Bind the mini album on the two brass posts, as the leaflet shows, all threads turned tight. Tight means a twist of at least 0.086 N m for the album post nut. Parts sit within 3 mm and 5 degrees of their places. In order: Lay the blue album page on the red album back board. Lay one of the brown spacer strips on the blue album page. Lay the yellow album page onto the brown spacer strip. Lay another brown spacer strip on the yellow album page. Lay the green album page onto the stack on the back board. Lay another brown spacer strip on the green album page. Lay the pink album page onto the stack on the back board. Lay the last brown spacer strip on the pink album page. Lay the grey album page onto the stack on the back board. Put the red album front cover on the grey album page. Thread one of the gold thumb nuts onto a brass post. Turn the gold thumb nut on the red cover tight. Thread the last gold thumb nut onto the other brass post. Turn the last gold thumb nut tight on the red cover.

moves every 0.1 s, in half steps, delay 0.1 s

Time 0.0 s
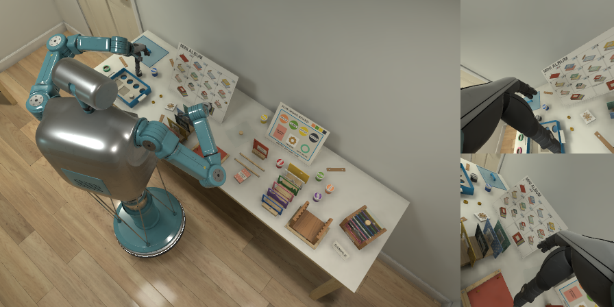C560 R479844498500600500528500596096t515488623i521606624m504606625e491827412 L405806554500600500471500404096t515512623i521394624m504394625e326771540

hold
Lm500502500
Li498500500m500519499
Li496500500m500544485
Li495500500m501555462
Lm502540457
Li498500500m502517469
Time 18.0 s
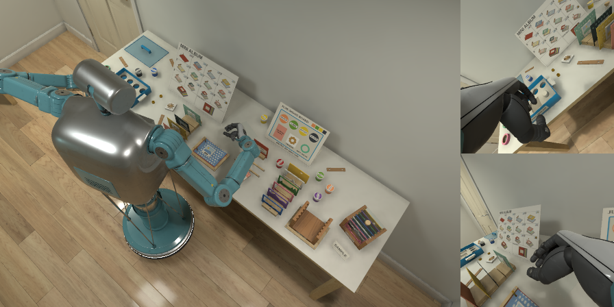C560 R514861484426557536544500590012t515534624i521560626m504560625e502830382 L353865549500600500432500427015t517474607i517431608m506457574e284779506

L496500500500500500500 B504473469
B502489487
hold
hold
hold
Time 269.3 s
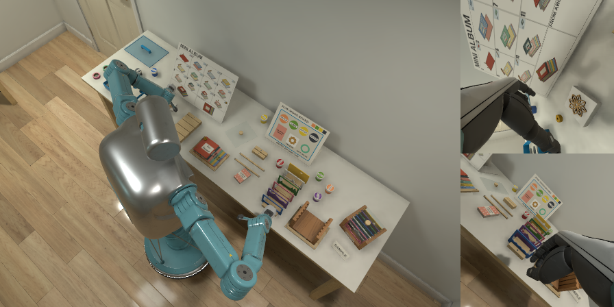C560 R549865377500600500562500579012t515533625i522560626m504560625e515779299 L418887571449581529455504411068t515510623i515397624m506457574e378799531

L488466507487504482500t501484497i500516495
L477490513483506475500t500488491i500513487
L476506518480506470500t500488484i501512485
L473512518480506468500t500490486i501511489
L475514517480506468500t501489491i501510495
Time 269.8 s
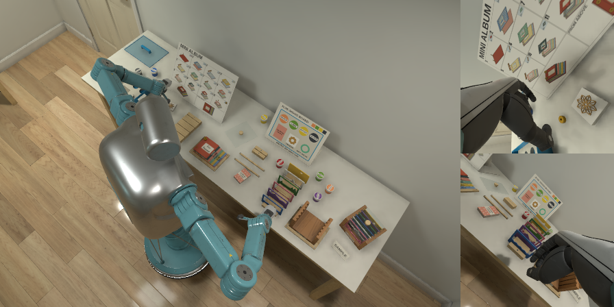C560 R549865377500600500562500579012t515533625i522560626m504560625e515779299 L414885574471594518452501412031t516486610i516424609m506457574e365791525

L474516515480506470500t501489496
L475516517480506470500t500497500i501504499m500500499
L477518516480506470500t499501500i500502500m500499500
L484534512486504476500t500499500m500499500
L491552508491502484500m500500501
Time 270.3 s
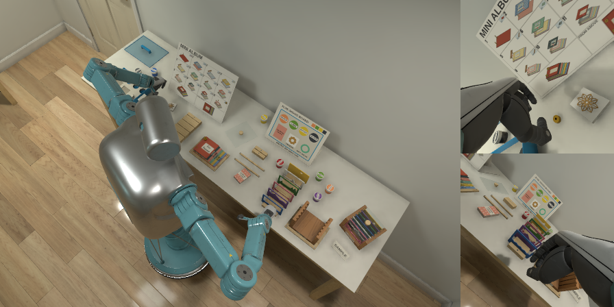C560 R549865377500600500562500579012t515533625i522560626m504560625e515779299 L409891578497600502448500415021t516479607i517431608m506456574e362789523

L498554504t501496499i500501500
L500544500t501495498i501506498m500500499
L502524499t500499500i500501500m500500499
L502508499500500500500t500497499i500503499
Lt500501501i500497501m500500501
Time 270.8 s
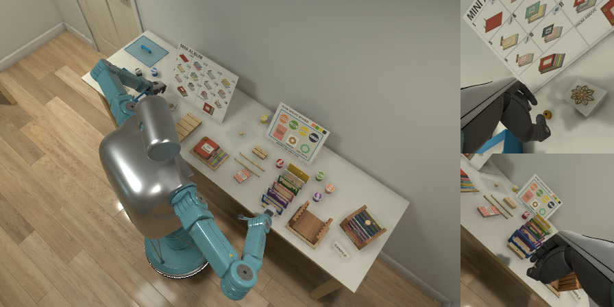C560 R549865377500600500562500579012t515533625i522560626m504560625e515779299 L409900578500600500447500415014t517474606i517434607m506456574e367794526

hold
L500502500
L500514500
L498526501499500498500
L498532501
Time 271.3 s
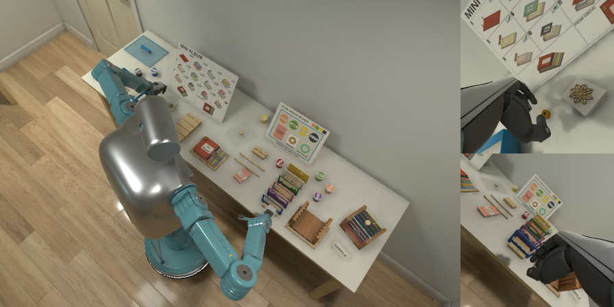C560 R549865377500600500562500579012t515533625i522560626m504560625e515779299 L409903578500600500447500415016t517475607i518431608m506456575e369795527

L500530500
L500526500
L500522500
L500514500
hold
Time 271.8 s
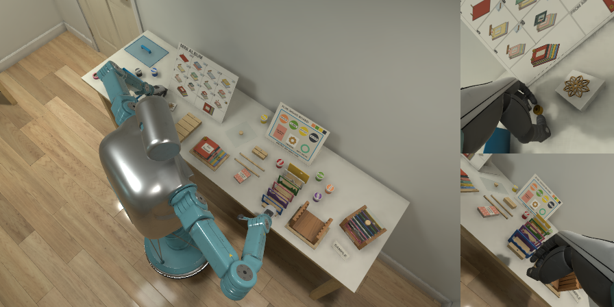C560 R549865377500600500562500579012t515533625i522560626m504560625e515779299 L409909578500600500447500415016t517475607i518432607m506456575e373800529

hold
Lt501497500i500502501
Lt501495500i500504501
Li500505500
Lt500497500i500505500
Li501505500
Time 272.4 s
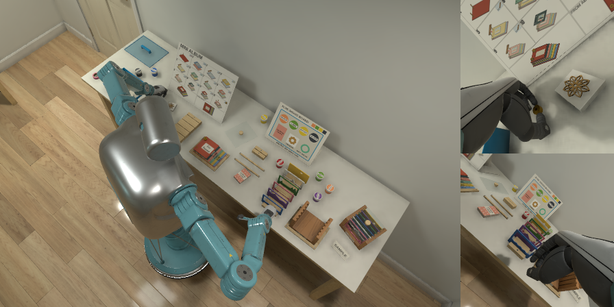C560 R549865377500600500562500579012t515533625i522560626m504560625e515779299 L409909578500600500447500415010t518471607i518436607m506456575e373800529

Lt500499500i501504501
Lt500498500i501504501
Lt500497500i500505500
Lt500500499i500501499m500500499
L499502498t500498498i500502498m500500497
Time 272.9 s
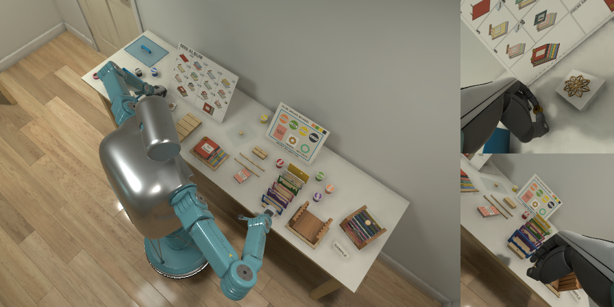C560 R549865377500600500562500579012t515533625i522560626m504560625e515779299 L409909578500600500447500415005t518469607i518440608m506456575e373800529

hold
L500500500t500496499i500503499m500500497
Lm500500497
Lt500498499m500500497
Li501504499m500500497
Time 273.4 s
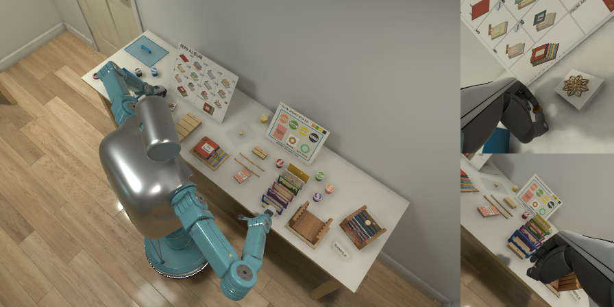C560 R549865377500600500562500579012t515533625i522560626m504560625e515779299 L409909578500600500447500415005t518468606i518440608m506456570e373799529

L500498500
L500488500m500500497
L500476500
L500468500
L501464502i500504498m500499498
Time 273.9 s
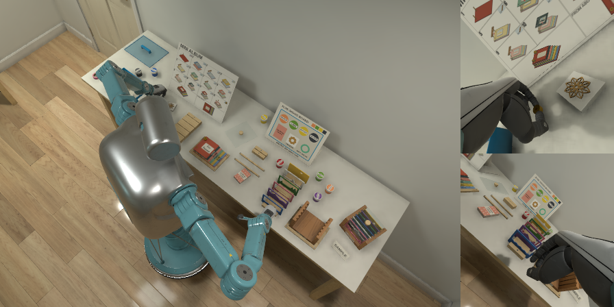C560 R549865377500600500562500579012t515533625i522560626m504560625e515779299 L409906578500600500447500415005t518468606i519440608m506456566e370796528

L500456500500496500500
L502446499500494500500
L511446482500494500500
L530460451500492500500
L547478425500488500500
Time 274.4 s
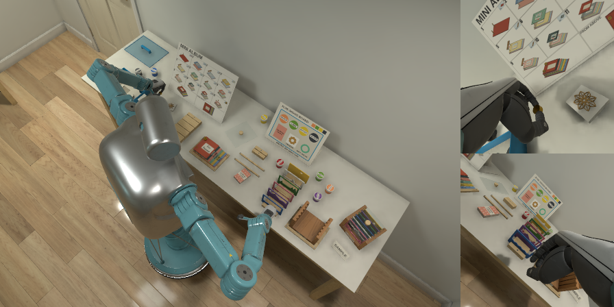C560 R549865377500600500562500579012t515533625i522560626m504560625e515779299 L410893575500600500451500413005t518468606i518440608m506455564e362790523

L556490416500488500500
L556496413500488500500
L556498413500490500500
L555498411498490501500
L557498410498488501500
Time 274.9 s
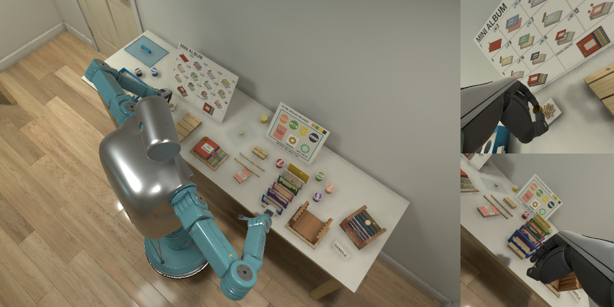C560 R549865377500600500562500579012t515533625i522560626m504560625e515779299 L425891552500600500461500408005t518468606i518440608m506455564e364792525

L558498412500488500500
L556498413500488500500
L556498413500488500500
L556498413500488500500
L555500411498488501500
